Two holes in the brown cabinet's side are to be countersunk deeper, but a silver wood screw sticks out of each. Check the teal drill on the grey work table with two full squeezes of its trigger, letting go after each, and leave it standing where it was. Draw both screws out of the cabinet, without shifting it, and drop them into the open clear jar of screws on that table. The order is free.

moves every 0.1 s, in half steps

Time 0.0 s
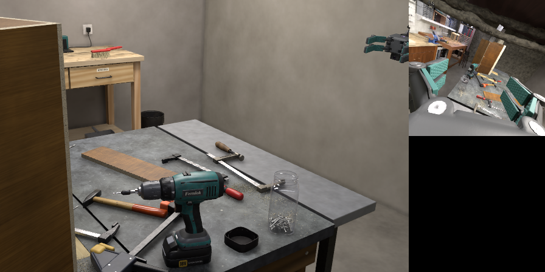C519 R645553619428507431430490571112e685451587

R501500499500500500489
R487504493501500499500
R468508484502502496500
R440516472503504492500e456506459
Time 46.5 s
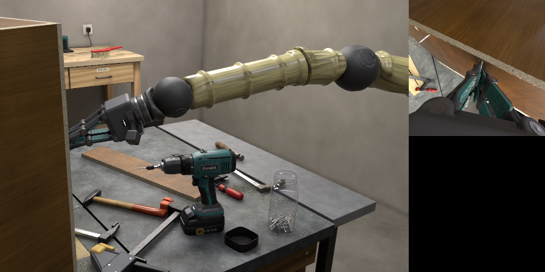C519 R431583480409537482466408480001e594552535

R502498496503498500500
R501498499507496502500
R501496499513494502500
R501496499516492502500
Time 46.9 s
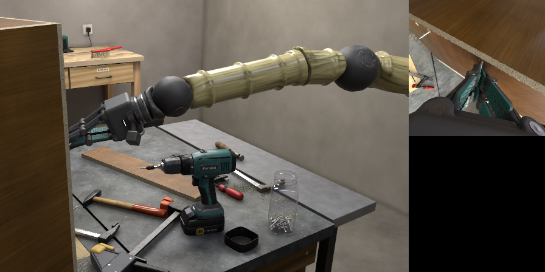C519 R431582480409537482468409473000e594552535

R503496497517492503500
R503496497520492503500
R503496497520492503500
R504496499518492502500
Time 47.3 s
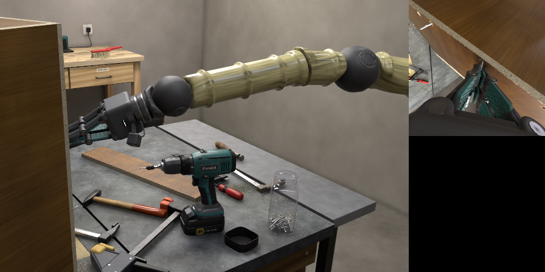C519 R431581480408536483472412462000e595553535

R503496500518490502500
R503496500517490500500
R504498499516492499500
R504498499514494500500
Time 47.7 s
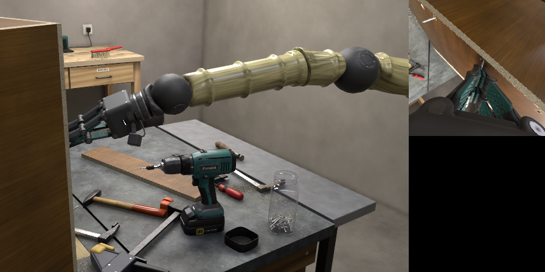C519 R431581480409537483475415453000e594553535

R504500499511494500500
R504500499510494499500
R504500499508494500500
R504500499508496500500
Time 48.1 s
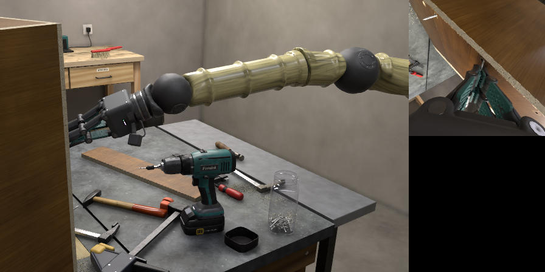C519 R431581480409536483476416451001e594553535

R504500499508496500500
R504500499508494500500
R504500499508494500500
hold
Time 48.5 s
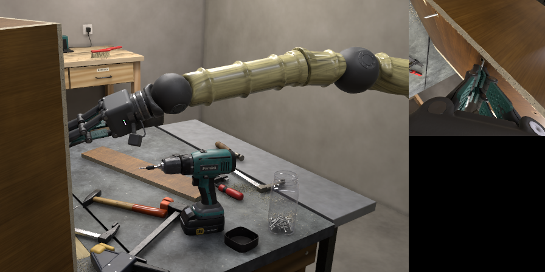C519 R430580480409536482477417449001e594553535

hold
R504500499511494500500
R504498499516492502500
R504498499516492502500
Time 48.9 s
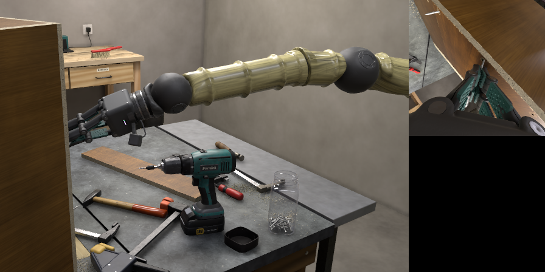C519 R430580480408536482479420444001e594553535

R504498499514494500500
R504498499514494500500
R503498497516492502500
R503498497516492502500
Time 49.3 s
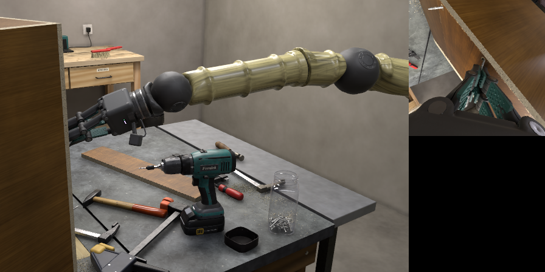C519 R430579480409536482481424438002e594554534

R503498497514492500500
R503498497514494500500
R503498497516494502500
R503498497516492502500
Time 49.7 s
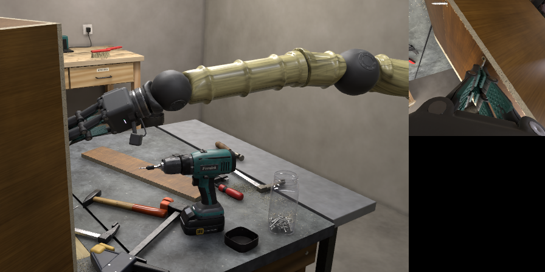C519 R430579480409537482484428432002e594554534

R503498497514492500500
R504498499514494500500
R504498496513494502500
R504500496511496500500
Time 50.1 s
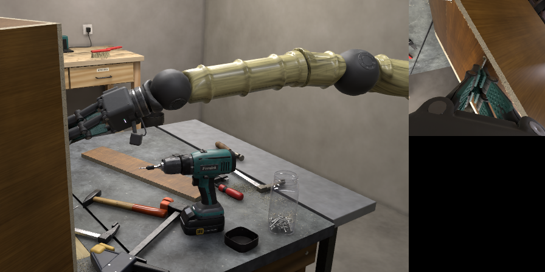C519 R430578479409536482487433427002e594555534

hold
R504500499
hold
hold
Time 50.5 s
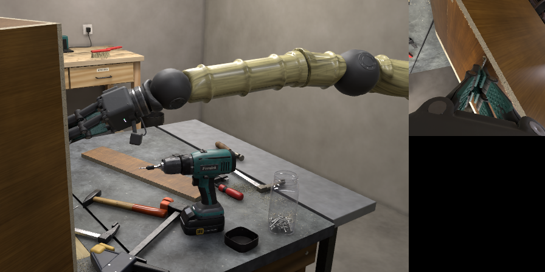C519 R430578479409537483487434426001e594555534

hold
R504502499506496500500
hold
R504502499507496499500
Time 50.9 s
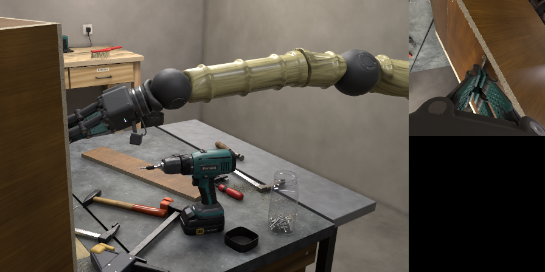C519 R430578479409537482488434426001e594555533

R504502499508496500500
R504502499
R504502499507496499500
R504500499507496499500
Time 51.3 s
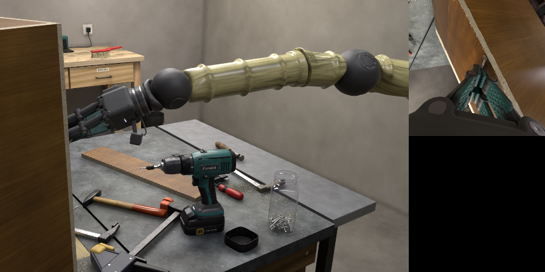C519 R430578479409536482489436424001e595555533

R504500499507496499500
R504500499508496500500
hold
R504500499507496499500
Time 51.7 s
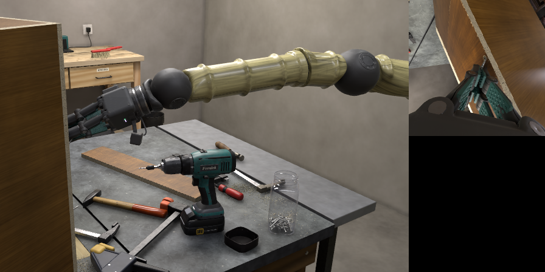C519 R430577479408536482490438422001e595554533

R504500499507496499500
R504500499507496499500
R504500499508496500500
R504500499
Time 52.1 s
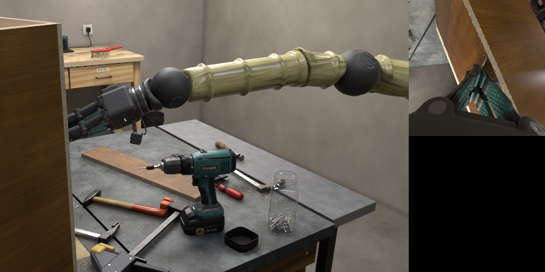C519 R430577479409536482492440420002e594555534

R504500499507498499500
R504500499507498499500
hold
hold
R504500499506498500500
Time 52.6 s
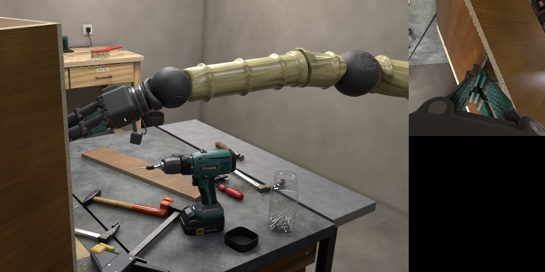C519 R430577479409537482492442419002e595555533

hold
R504500499507496499500
hold
hold
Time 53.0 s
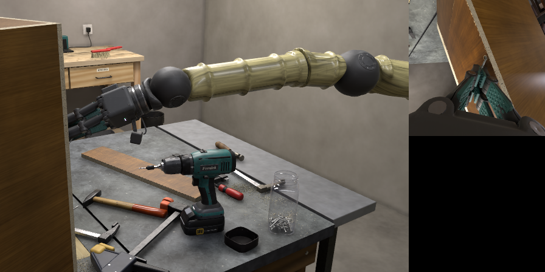C519 R430577479409537482493443418002e595555533

R506500497506498500500
hold
R506500497507496499500
hold
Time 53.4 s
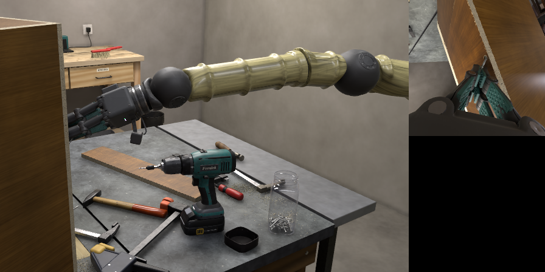C519 R430577479409536482494444417002e595555533

hold
R506500497507498499500
hold
hold
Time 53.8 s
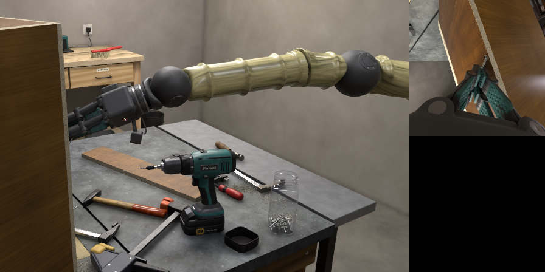C519 R430577479409537483494446416002e595555533

R506500497506496500500
hold
hold
R506500497506498497500
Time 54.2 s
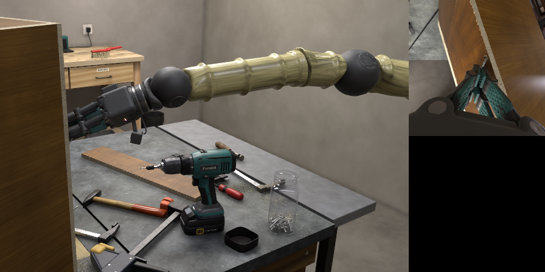C519 R430577479408536482496447415001e595555533

R507500496507498499500
hold
hold
R504502502490502496500
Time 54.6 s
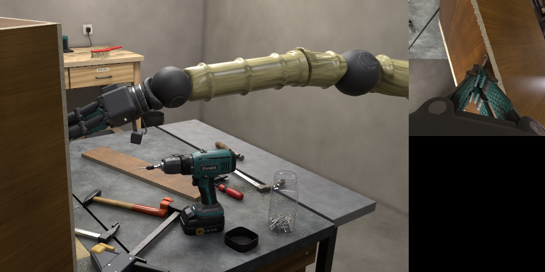C519 R430576478408536483496449414001e595554533

R501502504479508492500
R501502507473510492500
R503504506472512494500
R504504507472512494500
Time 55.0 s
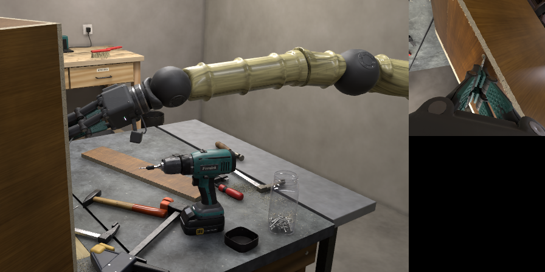C519 R430577479409537482488433427000e594554534

R504504507473512492500
R504506507472512494500
R505508509472512494500
R505508509472512494500
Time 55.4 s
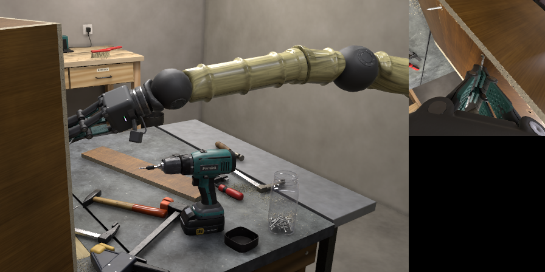C519 R431579481409537482478420444000e594552536

R505510509472512494500e504480510
R508510509472512494500
R508512509470512492500
R508512509470510492500
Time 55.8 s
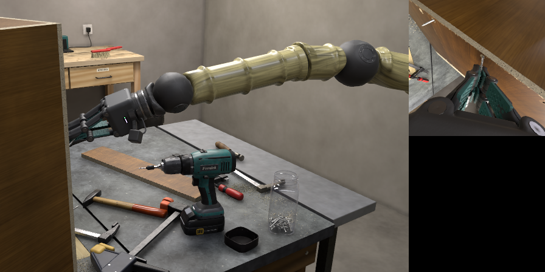C519 R431581482409537483471411465000e595549537

R508512509470510492500
R508512509470512492500
R508512509472512494500
R507508507485506495500
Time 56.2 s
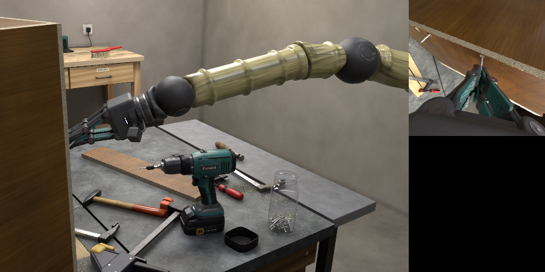C519 R432583483409537482465407488000e595548538

hold
R506502506499500499500
hold
hold
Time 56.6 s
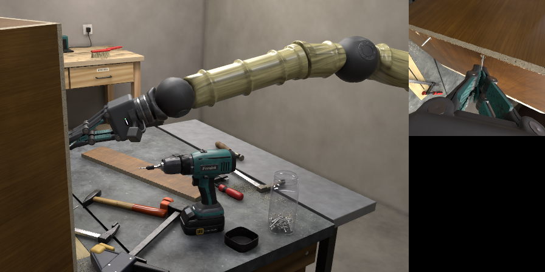C519 R432584483409537482464407491000e595547539

R503500503501500499512
R501500499
R500496497
R502496493
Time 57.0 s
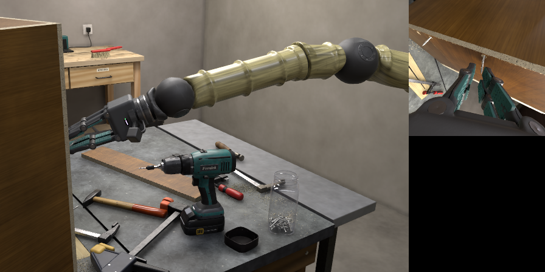C519 R432584483409538482464407491018e595548539

R505498487
R506498483
R505498485
R503498489
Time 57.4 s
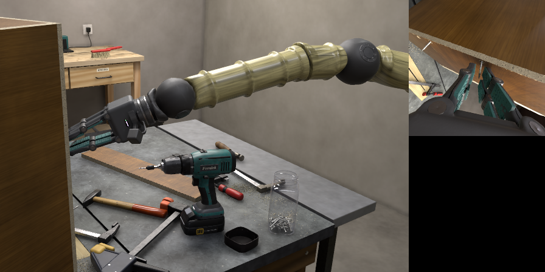C519 R433584480409538482463407491018e595548537

hold
hold
hold
R503498494500500500482
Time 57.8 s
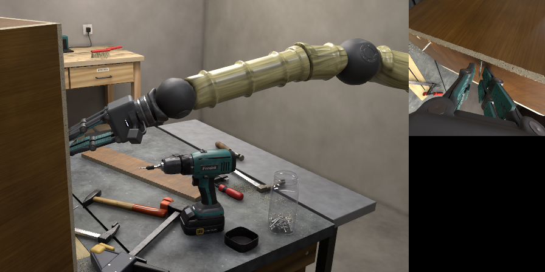C519 R433584480409538483463407491018e595548537

hold
R502500496
hold
R500498497
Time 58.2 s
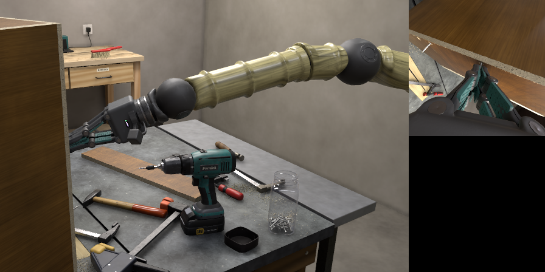C519 R433584479409538483463407491001e595548536

hold
hold
R504502504484506498500
R507506510470512495500
R507508510466514494500
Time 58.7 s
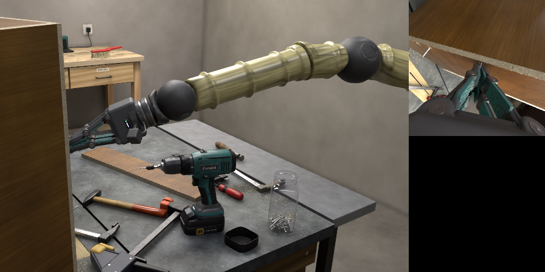C519 R433585479409537482462408502002e595547537

R508508509466514494500
R508506503466514494500
R506506506468514492500
R506506506468514492500
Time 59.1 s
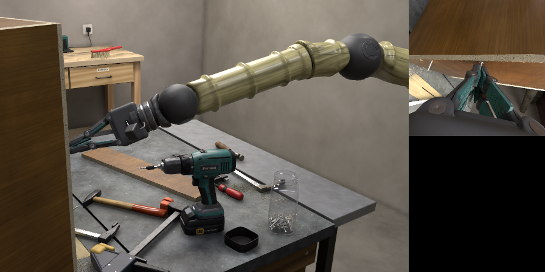C519 R434587479409537482459413529001e596545537

R507506504475512494500
R503500506496502498500
R500494508517492503500
R498490510528488506500
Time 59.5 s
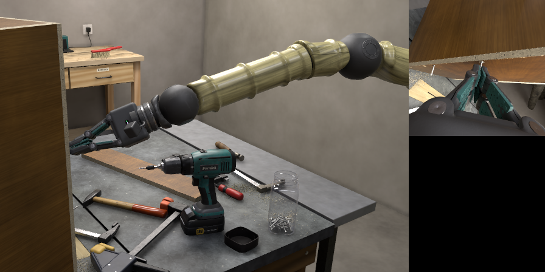C519 R435587480409537482459415533001e596545537

R498490510534488506500
R497490508534488506500
R497490508532486508500
R497490506532486508500
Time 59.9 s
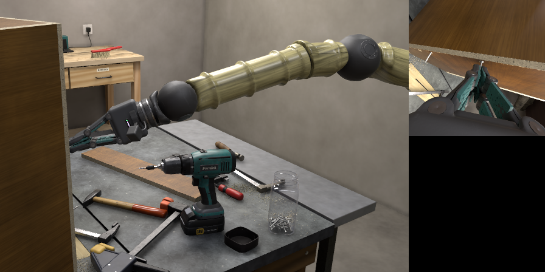C519 R434585480409537482461408507001e595546538

R497490506531488506500
R498494504520494503500
R501496504507498502500
R501498504
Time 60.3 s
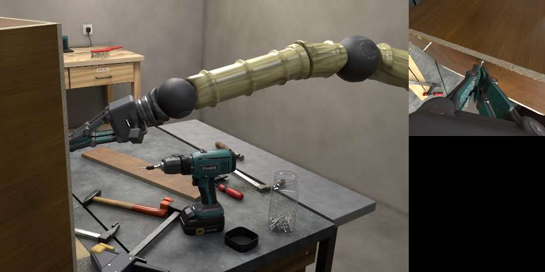C519 R433584480409537482464407491001e595547538

hold
R503498506
R518492510e511452506
R536486521e521414516
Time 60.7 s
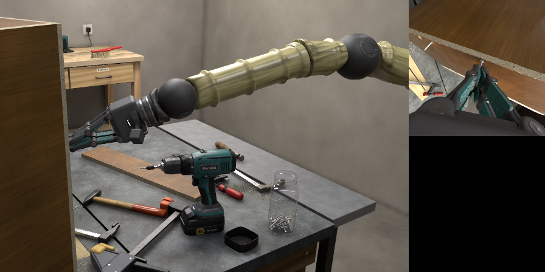C519 R434584481409537482464407491001e596543538

R550488529e523406533
R557500531e520418547
R557508531501500499500e520428550
R564514535510494496500e523432561
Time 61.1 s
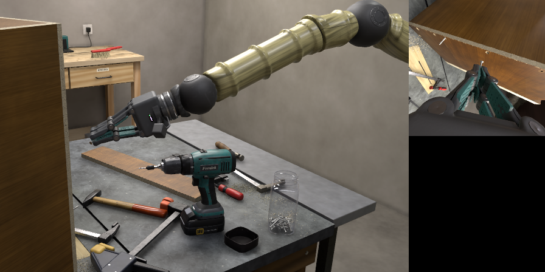C519 R446583488409536482465407490001e601524547

R580510540520484495500e528428576
R594506543526478495500e534426584
R597506543528476495500e538430580
R593510539528476495500e541434563
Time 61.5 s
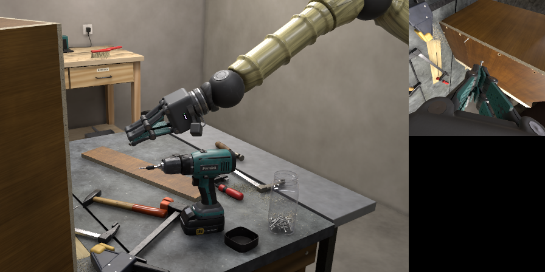C519 R465585497413542476466411469001e607509566

R588512537528474495500e544436549
R588510537528474495500
R590506539530476496500
R588506537530476496500
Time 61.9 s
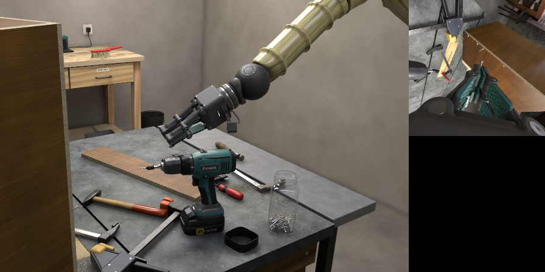C519 R484588505419550470472421445001e617496578

R588508537530476496500
R585508537528476495500
R587508539531476495500
R588508537531476495500
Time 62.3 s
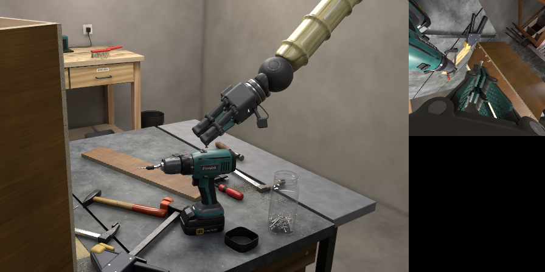C519 R504590515426559468482437425001e628484582

R588506534530476496500
R587508536530476496500
R587510539530476494500
R585514537530476494500
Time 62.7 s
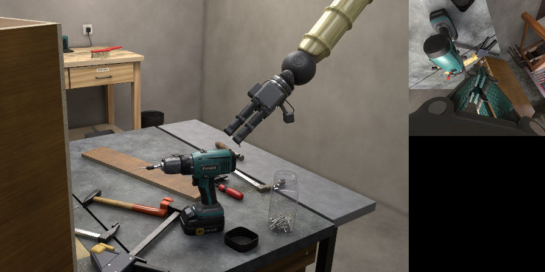C519 R524592524433568469496455411001e641473582

R586518534530474496500
R577524531528476498500
R567530530527478496500
R557534525518484496500
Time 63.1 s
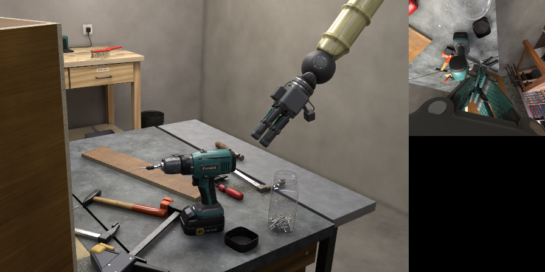C519 R541598532440575473512475404001e649466581

R550536521
R548540521
R545542521
R536542515
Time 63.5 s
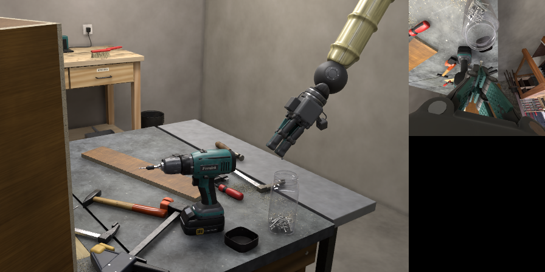C519 R552607537441576473514477404001e649468588

R528534509
R515522505503500500500
R507508502
hold
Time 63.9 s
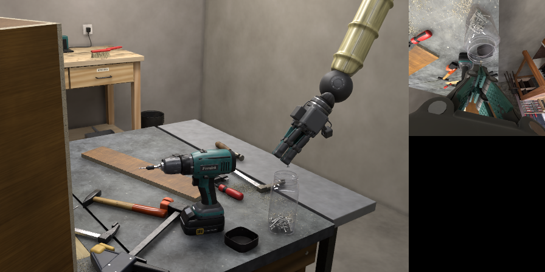C519 R556612538441577474514478403001e647470591

hold
hold
hold
hold
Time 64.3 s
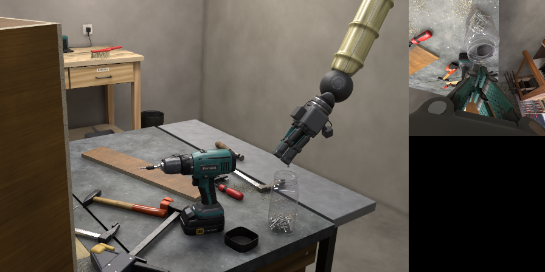C519 R556612538441577474514478403001e648470591

R499500499
hold
hold
R499508496
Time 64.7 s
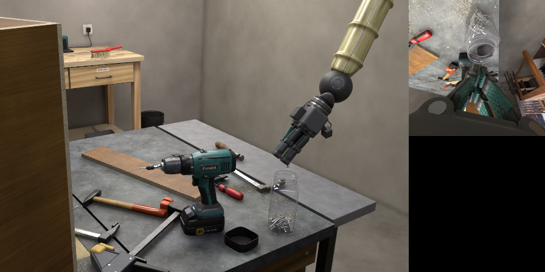C519 R555612538441577474514478403001e647470591

R497516491
R497520491
R496518493500500500528
R499510496
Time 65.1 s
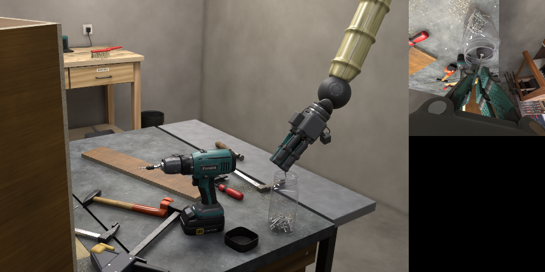C519 R554616536441577474514478403021e644473590

hold
hold
hold
hold
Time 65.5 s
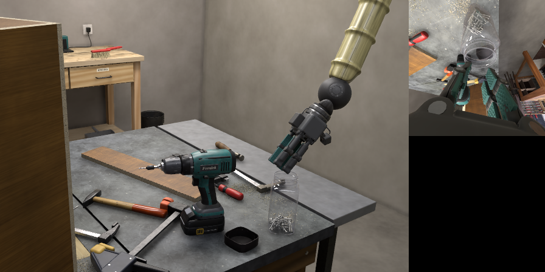C519 R555616536441577474514478403034e643473590

hold
hold
hold
hold
R495488489494504500500e501502513
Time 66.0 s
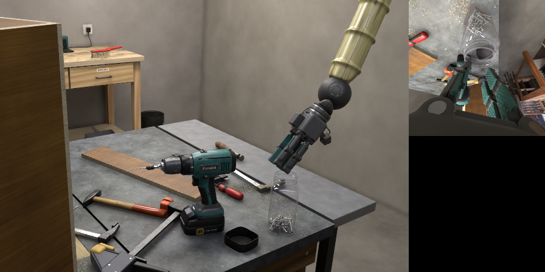C519 R555616536441577474514478403034e643473590

R488474479487510501500e505500514
R479462467482516501500e505498509
R471454456477520502500
R459458451474522502500
